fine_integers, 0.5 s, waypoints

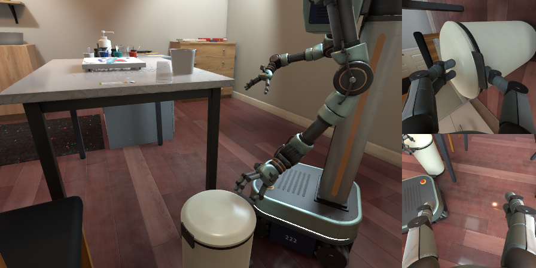R 400 -327 608, 26 69 -67, 94 -33 3, 126, tips 0 -75 146, 12 74 147, -12 74 147. L 176 396 376, 49 68 -55, -44 -35 -82, 50, tips 0 34 145, 12 -32 146, -12 -32 146. Camera -26 1046 896, 47 -79 -39, -86 -52 2
39968,-32724,60817,-20448,-14735,-9291,12610,0,-7487,14559,1152,7361,14675,-1152,7361,14675,17591,39563,37603,-20050,8200,-2679,4967,0,3440,14546,1152,-3237,14643,-1152,-3237,14643

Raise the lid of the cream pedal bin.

39929,-32749,60806,-20453,-14744,-9298,12610,0,-7487,14560,1151,7360,14675,-1152,7360,14675,18424,41512,46635,-21044,7258,-2189,4930,0,3383,14539,1152,-3273,14649,-1151,-3273,14649
